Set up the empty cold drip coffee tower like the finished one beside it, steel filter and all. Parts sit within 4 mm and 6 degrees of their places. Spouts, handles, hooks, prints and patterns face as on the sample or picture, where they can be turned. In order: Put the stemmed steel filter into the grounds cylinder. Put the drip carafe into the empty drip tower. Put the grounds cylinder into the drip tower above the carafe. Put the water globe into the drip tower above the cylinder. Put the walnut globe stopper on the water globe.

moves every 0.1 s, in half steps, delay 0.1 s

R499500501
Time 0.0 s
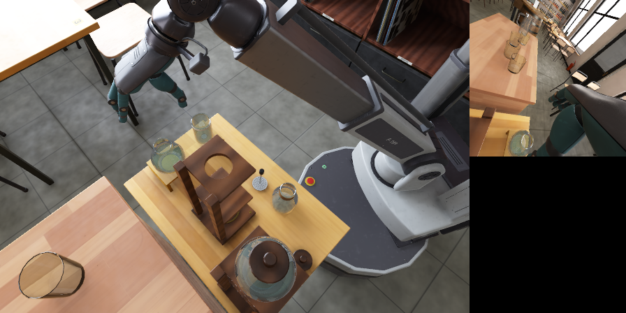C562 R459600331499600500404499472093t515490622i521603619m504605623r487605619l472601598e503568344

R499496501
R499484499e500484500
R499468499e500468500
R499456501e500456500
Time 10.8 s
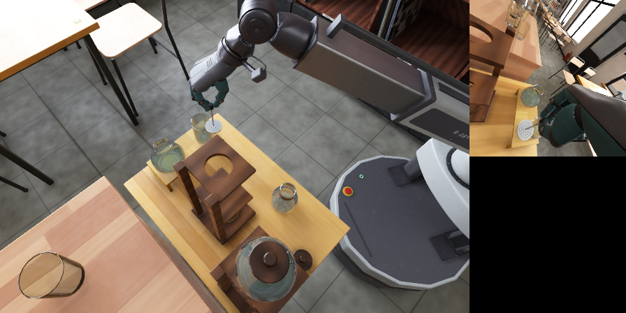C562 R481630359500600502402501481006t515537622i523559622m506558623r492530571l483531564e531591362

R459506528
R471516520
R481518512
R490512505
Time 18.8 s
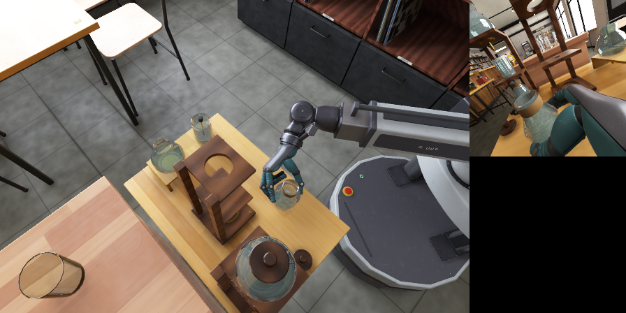C562 R530678318525546414404500472063t515505623i524584623m506583623r492530571l483530561e568658364

R500500500
R499500501t502520498r500499496
R492500503500506500500r500500496l500501498
R483500507500514500500
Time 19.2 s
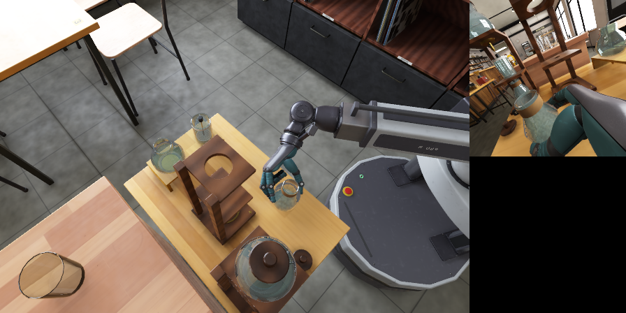C562 R530678318524545414404500473063t515505623i524584623m506583623r492528566l483530558e568658364

R476498508499520499500
R469498510499526499500
R465500512501532499500
R464500511501534499500
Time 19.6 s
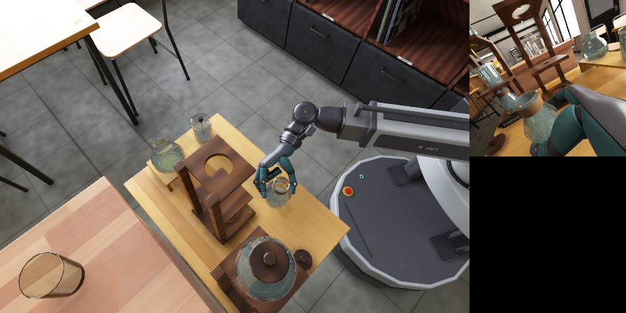C562 R522678320507545411400501493063t515505623i524584623m506583623r492529564l483531556e571658363

R462498509499532499500
R461498508499530499500t503520498i498489500r500500498
R461500505500526500500
R460502499501522499500
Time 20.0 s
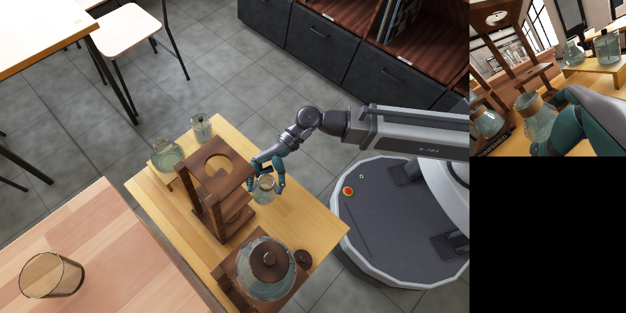C562 R514678322489544411401502513063t516505623i524584623m506583623r492529564l483531556e572658360

R453502490501516499500
R447502482500512500500
R442502475
R440500474
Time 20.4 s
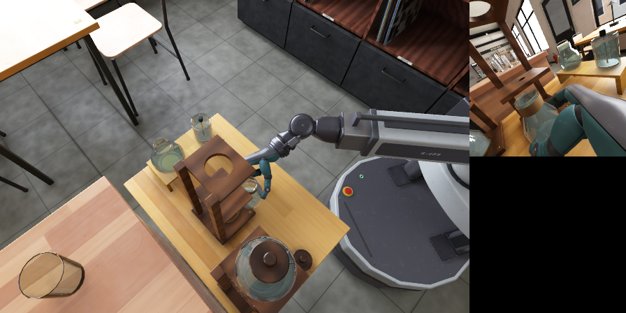C562 R504678319480544413403503524063t516505623i523584623m506583623r492529564l483531556e567658355

R442500472
R443500473
R455500478
R468500485
